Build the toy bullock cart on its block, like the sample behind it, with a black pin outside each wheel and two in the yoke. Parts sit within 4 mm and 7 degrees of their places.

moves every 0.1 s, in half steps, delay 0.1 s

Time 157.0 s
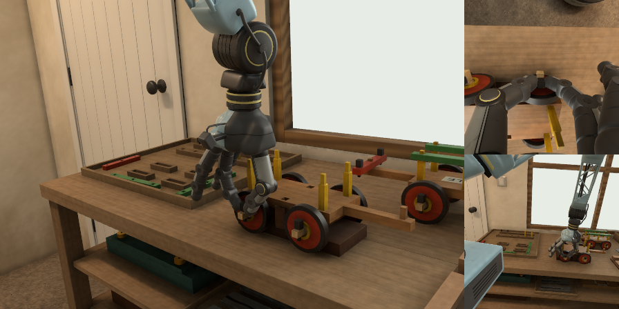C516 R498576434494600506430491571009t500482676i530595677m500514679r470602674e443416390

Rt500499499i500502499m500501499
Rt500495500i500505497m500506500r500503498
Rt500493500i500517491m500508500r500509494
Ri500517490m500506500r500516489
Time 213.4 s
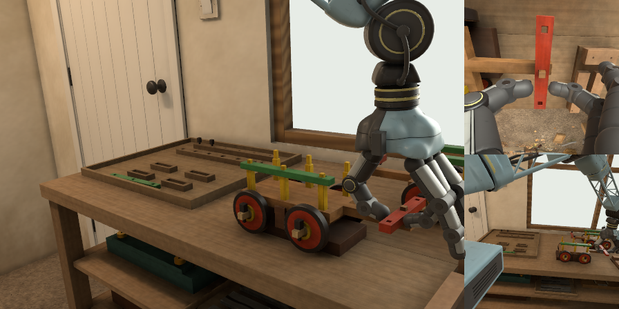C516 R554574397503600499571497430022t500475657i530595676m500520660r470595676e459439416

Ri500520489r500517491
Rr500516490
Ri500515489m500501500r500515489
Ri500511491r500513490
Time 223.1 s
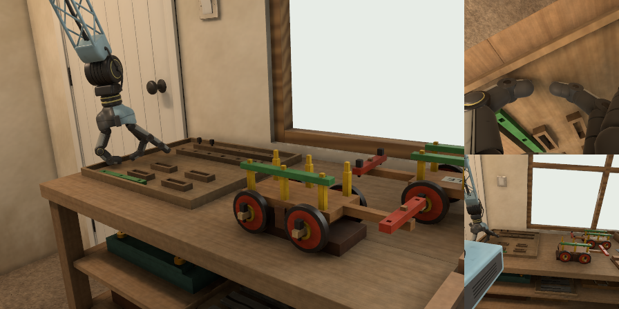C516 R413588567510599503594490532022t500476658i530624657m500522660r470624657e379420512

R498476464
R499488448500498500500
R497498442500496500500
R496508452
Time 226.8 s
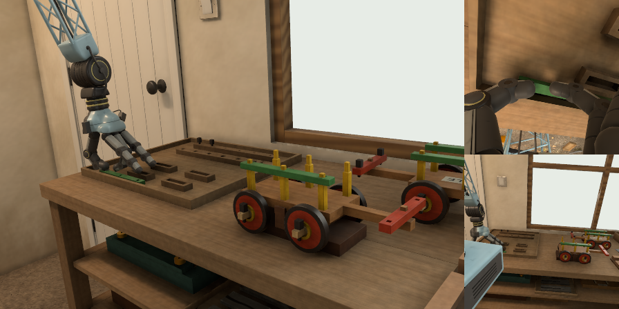C516 R408588544507600496588492454020t500479656i530624657m500522660r470624657e369415511

R496506521t500495505
R496506521e495510507
R496506521t500494505
R496506518t500494505
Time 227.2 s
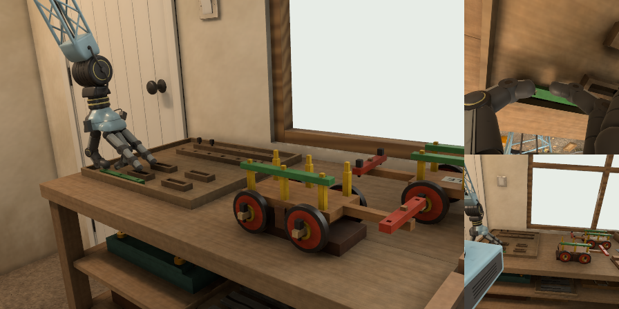C516 R407588548507600496588492454020t500478657i530624657m500522660r470624657e368416512

R497506515t500493505
R499502514t500500499
R499498510t500502497
R498498505t500503497
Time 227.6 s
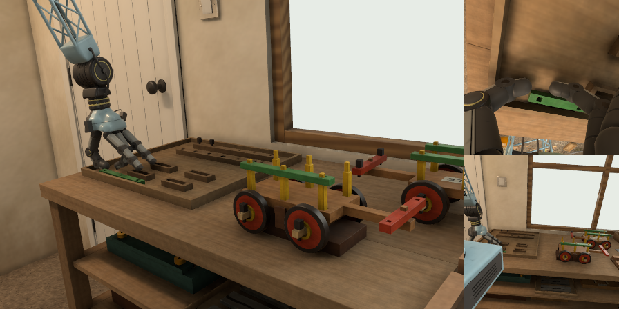C516 R406589552508600496588491454025t500473661i530624657m500522660r470624657e367418514

hold
hold
hold
R500482500t500497500m500504500
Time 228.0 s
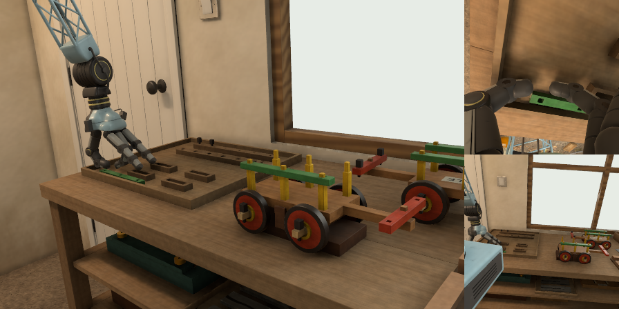C516 R406589552508600496588491454023t500476658i530624657m500522660r470624657e366418514

R500464500500496500500t500493500m500508500
R502456499501478502500t500490500m500510500
R503464496499458503500t500488502m500511502
R509470495499446503500t500488508m500511508
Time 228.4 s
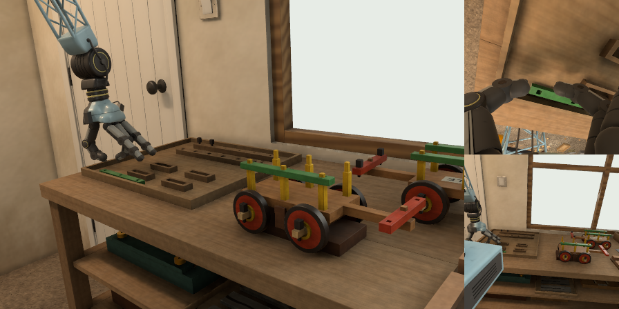C516 R406582552507600497593492463038t500469658i530624657m500530660r470624657e366413511

R510476494500440504500t500489511m500510511
R515480494500440504500m500507509
R519488489500440504500t500496505
R523500487501442502500t500495503
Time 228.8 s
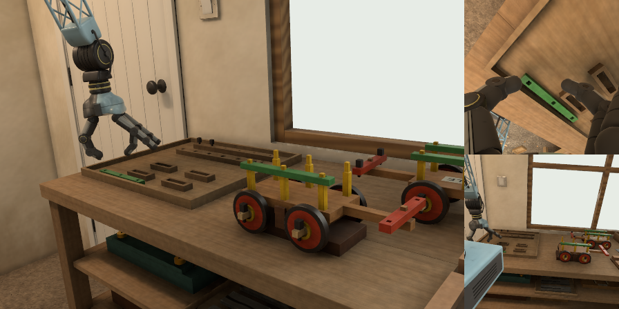C516 R409578551506600500600494505062t500456669i530624657m500542671r470624657e374408504

R524512486501450502500t500499501
R518524492501470502500
R510526497t500503498
R503518498t500502498
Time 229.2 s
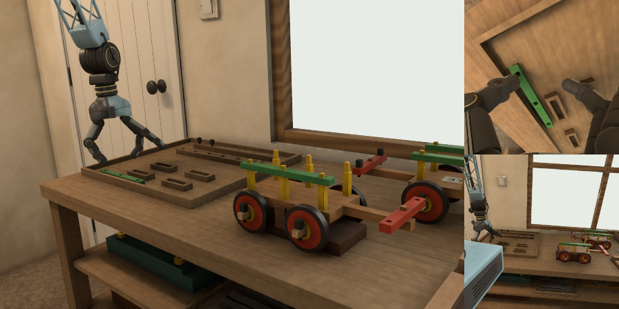C516 R413581549505600502594495534065t500454671i530624657m500542672r470624657e385409500

R499506498500500500500t500501499
hold
R500500500
hold
hold
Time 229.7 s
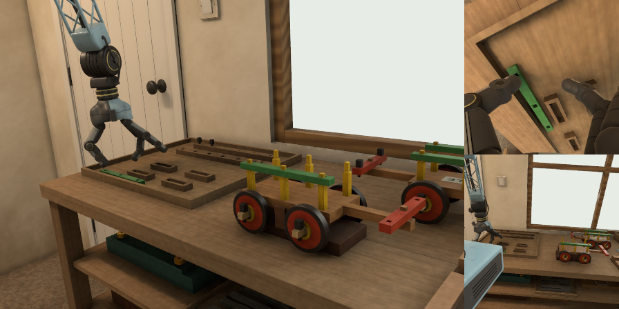C516 R413582549505600502594495535064t500455670i530624657m500542672r470624657e386410501

R502508499
R502516499
R502518499
R500514500
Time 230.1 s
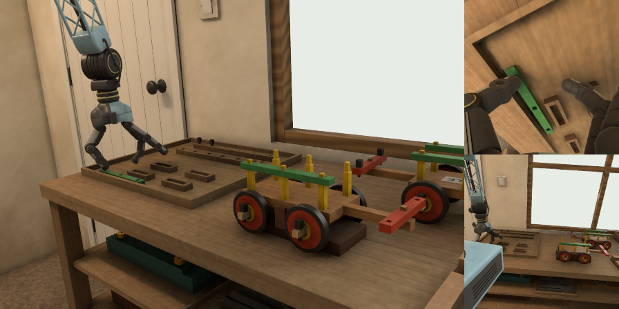C516 R413584549504600502594495535063t500456670i530624657m500542672r470624657e386411502

hold
R502512499
hold
hold
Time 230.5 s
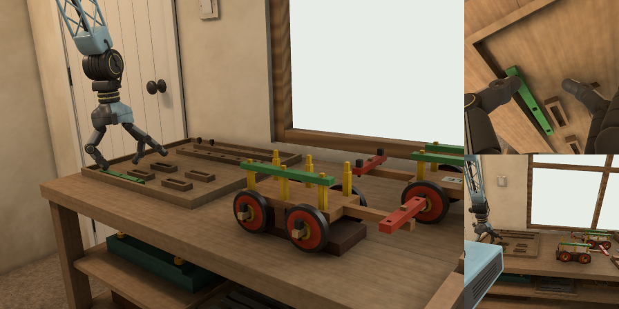C516 R413585549503600501594497535063t500456669i530624657m500542672r470624657e388412502

R502508499t500499502
R502504499t500498502
R501504502
R499506503
R498506508
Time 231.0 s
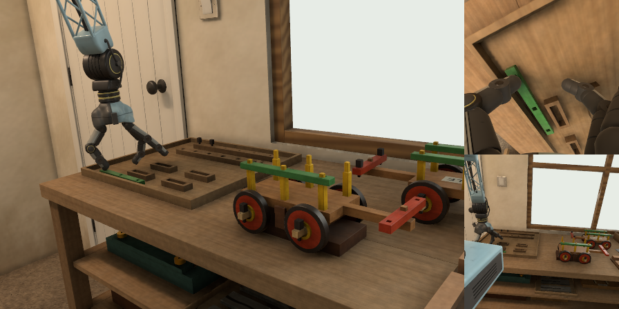C516 R413584549503600501594496535064t500455670i530624657m500542672r470624657e388412502

R499506510
R498506513
R498506513
R498506513
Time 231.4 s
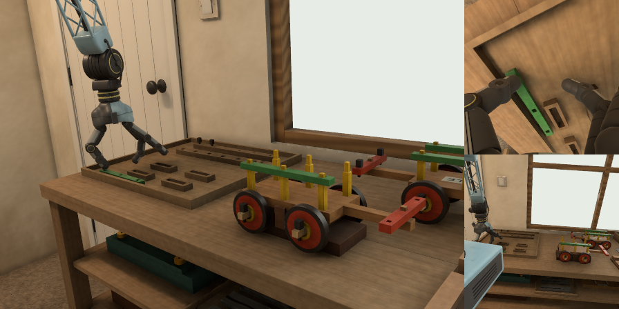C516 R413584551503600501594496535064t500455670i530624657m500542672r470624657e387412503

R499506510
Rt500501500
hold
hold
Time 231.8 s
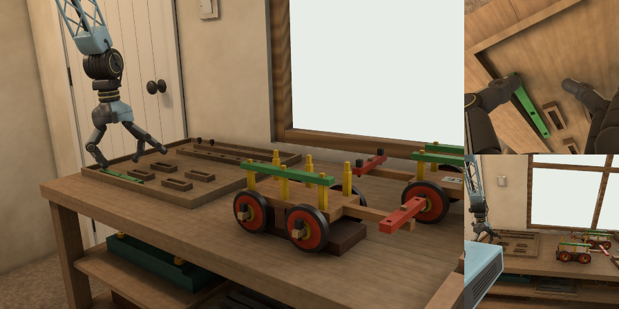C516 R413584552504600501594496535064t500455670i530624657m500542672r470624657e386413503

R501492502t500502500
R503478501
R513468502501496497500t500501500
R524468507501490497500
R539474513501484497500t500499500
